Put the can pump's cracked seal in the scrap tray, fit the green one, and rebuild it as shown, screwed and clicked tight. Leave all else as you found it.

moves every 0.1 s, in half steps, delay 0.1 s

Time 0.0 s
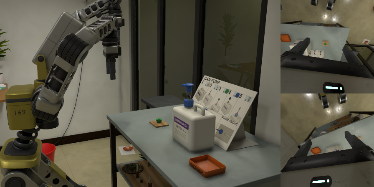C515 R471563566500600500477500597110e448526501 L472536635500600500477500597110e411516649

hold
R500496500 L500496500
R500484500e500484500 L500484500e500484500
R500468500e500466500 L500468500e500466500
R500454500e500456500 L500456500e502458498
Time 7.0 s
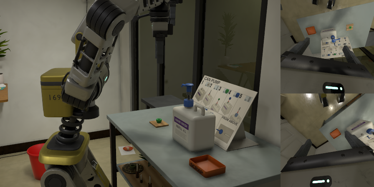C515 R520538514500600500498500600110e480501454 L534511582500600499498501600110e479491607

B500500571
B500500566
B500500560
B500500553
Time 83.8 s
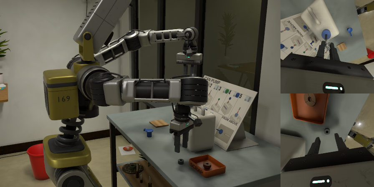C515 R545637540499600500438500422048e542556473 L560577600500600500408500539016e494531628

R500524500501492498500
R500508500
R500502500
hold
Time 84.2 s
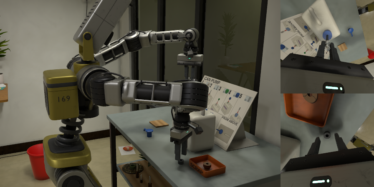C515 R545644540500600500444500417048e543560474 L561578600500600500408500539016e495532627

hold
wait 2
L499512502
R500502500 L501524502
R500514500 L502534501
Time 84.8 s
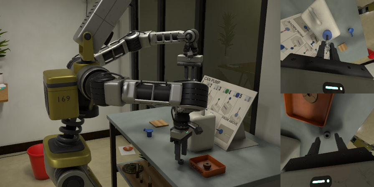C515 R544644540500600500444500417048e543560474 L560579600500600500408500539016e495532628

R500524500 L500536500
R500526500 L500546500
R500522500 L500554500
R502514501 L500548500
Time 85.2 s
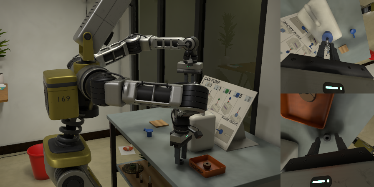C515 R544649540500600500444500417048e543562475 L561589600500600500408500539016e495536630

R500508500500500500469 L500534500
L500518500
L500508500
L500502500
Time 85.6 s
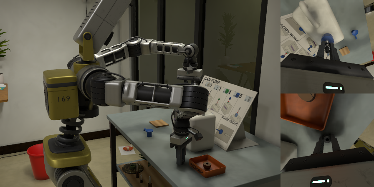C515 R545650540500600500444500417024e543563475 L561595600500600500408500539016e496539631

hold
hold
R500500500500500500490 L500500500500500500517
hold
hold
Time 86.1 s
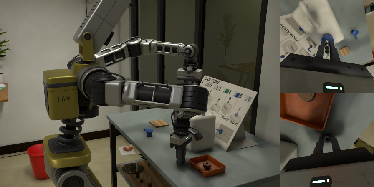C515 R545650540500600500444500417024e543563475 L561595600500600500408500539032e496539631

hold
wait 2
L500488500
L500466500
R500482500 L500444500
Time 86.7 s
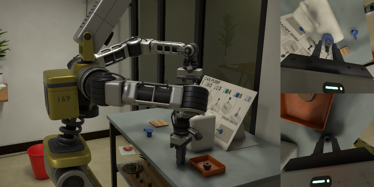C515 R545650540500600500444500417024e543563475 L561593600500600500408500539033e496539631

R500452500 L500432500
R500424500e496458486 L489432503500496500531e487462494
R500404500e492448485 L469444507500490500500
R501394502e490450484 L445472517500484500500
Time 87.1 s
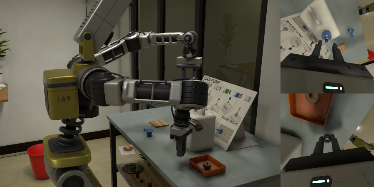C515 R545638540500600501444501417024e543558473 L559579600500600500407500537051e494532630

R502392507e490452491 L425508521500478500500
R505396518 L413532524499476502500
R509400534 L411540525499474502500
R514410552 L411544525500472500500
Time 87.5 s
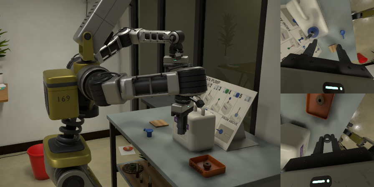C515 R545615543500600500444501417024e541547471 L542581605500600500402500522064e484528643

R519424568 L413550526500472500500
R523434582 L420558524499474502500
R525442589 L431568521499472502500e456516541
R527448592 L441578516499472502500e467520532
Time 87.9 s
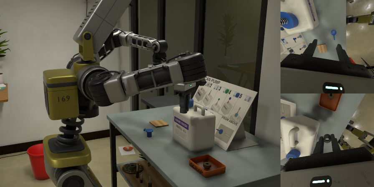C515 R550598559500600500444500417024e543540485 L524593610500600500400500501064e471530656

R527448592 L452586513499474502500e480524525
R525448591 L466594509500474500500
R524448593 L480598504500476500500
R527448592 L491598503500478500500
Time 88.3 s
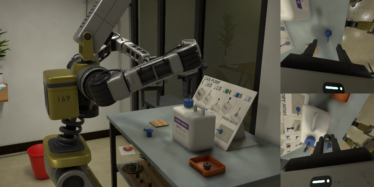C515 R555586579500600500444500417024e542535505 L515613612500600500402500480064e467535662

R527450590 L498596501500480500500
R523466576 L500588500500482500500
R515500553 L500572500500486500500
R510522530 L500550500500490500500e514520496
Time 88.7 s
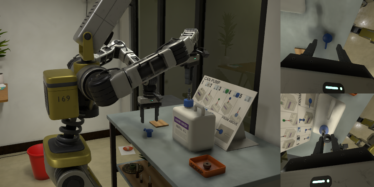C515 R560578597499600500444500417024e535534528 L514633613500600500406500466064e472545662

R506518514 L501526498
R505506506 L500510500500498500500
R501502502
hold
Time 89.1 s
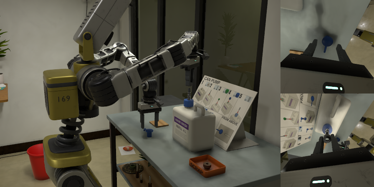C515 R561581600500600500444500417024e533536534 L514638613499600500407499463064e474548661

hold
hold
hold
R500520500 L501520498
R500538500 L501540498
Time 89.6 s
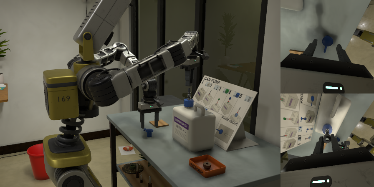C515 R561581600500600500444500417024e533536534 L514639613500600500407500463064e474548661

R500538500 L499542498
R500530500 L499530498
R500526500 L500518500
R501522498 L502508501499500498460
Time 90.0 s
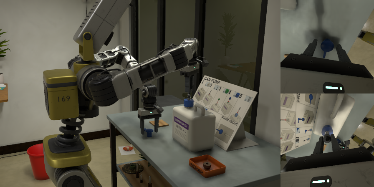C515 R560589600500600500444500417024e535539532 L514647612499600500407499463064e476553660

R500514500 L500502500499500498460
R500508500 L498500499500500500460
L500500500500500500490
L500500500500500500490
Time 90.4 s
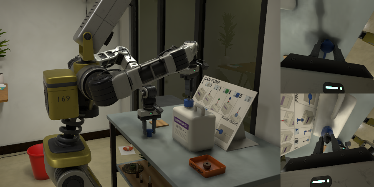C515 R561592600500600500444500417024e536541532 L514647612500600500407500463039e476553660

L500500500500500500490
hold
hold
hold
R500502500500500500523
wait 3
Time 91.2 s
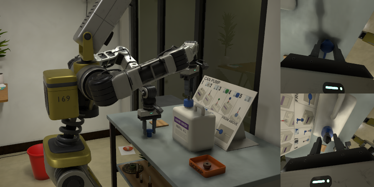C515 R561592600500600500444500417047e536541532 L514647612500600500407500463039e476553660

hold
hold
R500490500 L500484500
R500474500 L500458500
R498458499 L500430500
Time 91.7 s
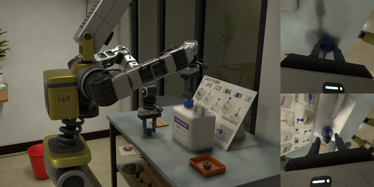C515 R561590600500600500444500417047e536541532 L514645612500600500407500463039e476553660

R498450499 L500412500e477448506
R505446485 L500402500e474444505
R511450457 L500400500e472450502
R519464429 L504400499e475454499
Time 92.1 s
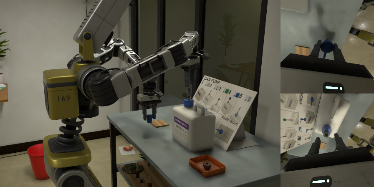C515 R561579597500600500444500417047e534536532 L514625612501600500407501463039e471543662

R524484407 L514400496
R527498397 L525404493
R528502394 L539410489
R528500394e510494405 L552418486
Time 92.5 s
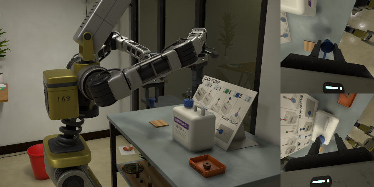C515 R566576577500600501444501417047e540533513 L518603611500600500407500463039e467533661

R525500395 L563428484
R525500395 L573436480
R528500394 L580444478
R526500401 L584450477
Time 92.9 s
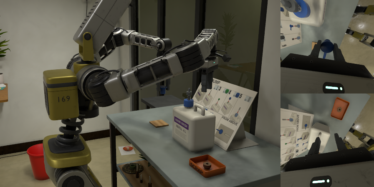C515 R572576554500600501444501417047e541533492 L532588608500600500407500463039e474528653

R521500417 L584452477e554488431
R513500443 L584450477
R506500475 L586450478
L572472482
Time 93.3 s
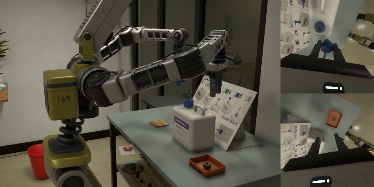C515 R576576538500600501444501417047e539535478 L551576602500600499407499463039e486526638

L549506490
L526522495
L513518500
hold
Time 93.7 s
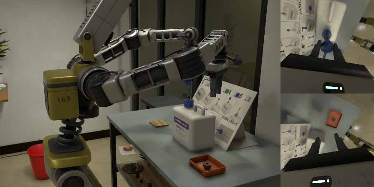C515 R576576538500600500444500417047e539535477 L560577600500600500407500463039e493529627

hold
L500500500
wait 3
L501514498
L501528498
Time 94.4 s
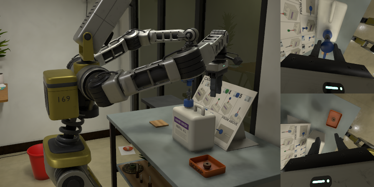C515 R576576538500600500444500417047e539535478 L561578600500600500407500463039e494530627

L500532500
L499530502
L499528502
L500530500
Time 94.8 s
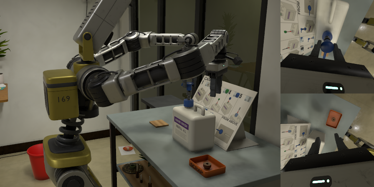C515 R576576538500600500444500417047e539535478 L560583600501600500407501463039e494532629

L500530500
L499526502501500502500
hold
hold
L501510502
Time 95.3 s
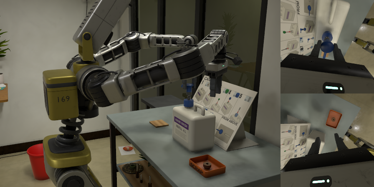C515 R576576538500600500444501417047e539535478 L560585600501600500407501463039e494533629

L501500502
L499498502
L500496500
L500496500
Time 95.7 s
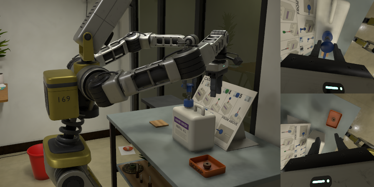C515 R577576538500600500444500417047e539535478 L560585600500600500407500463039e494533629

hold
hold
L500496500500500500523
hold
hold
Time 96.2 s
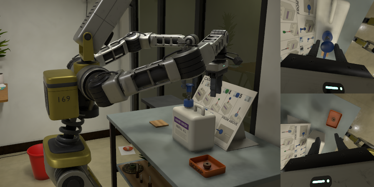C515 R576576538500600500444500417047e539535478 L561584600500600500407500463061e494533629

hold
L500502500
hold
L500494500
L500482500
L500468500
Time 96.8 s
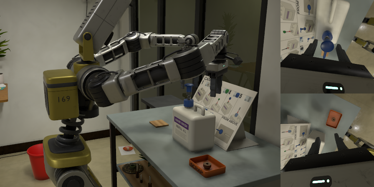C515 R576576538500600500444500417047e539535478 L561584600500600500407500463062e494532628

L500460500
L492458514
L474456536
L459466561
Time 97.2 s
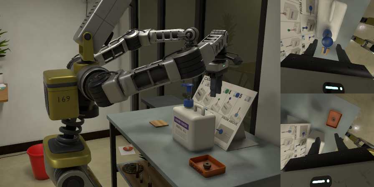C515 R577576538500600500444500417047e539535478 L560576601500600500407500463062e493529627

L445482578e444478575
L440496588e436486581
L439500590e435496578
L439502590e432502572
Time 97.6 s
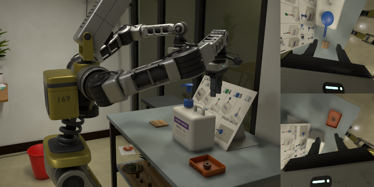C515 R576576538500600500444500417047e539535478 L549571617500600500407500463062e482525642

L439500590
L437500590
L437500590
L444500583
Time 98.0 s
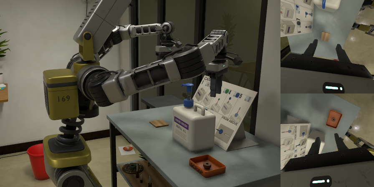C515 R576576538500600500444500417047e539535477 L535571637500600500407500463062e467526657

L451500571
L469500549
L485500521
L497500503
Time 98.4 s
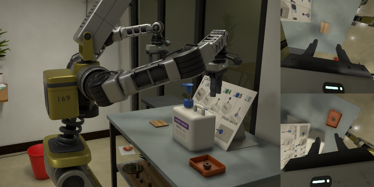C515 R576576538500600500444500417047e539535477 L525571652500600500407500463062e455530665

hold
hold
hold
hold
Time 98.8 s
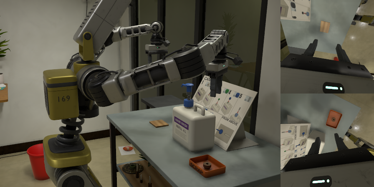C515 R576576538500600500444500417047e539535477 L524571652500600500407500463062e455530665

hold
hold
hold
hold
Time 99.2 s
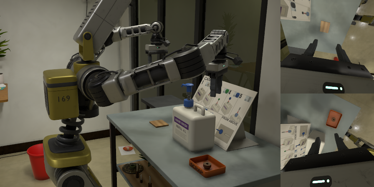C515 R576576538500600500444500417047e539535477 L524571652500600500407500463062e455530665

hold
hold
hold
hold
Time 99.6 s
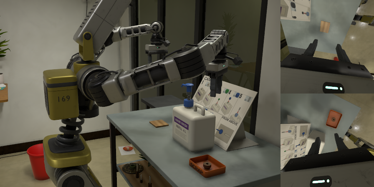C515 R576576538500600500444500417047e539535477 L524571652500600500407500463062e455530665

done
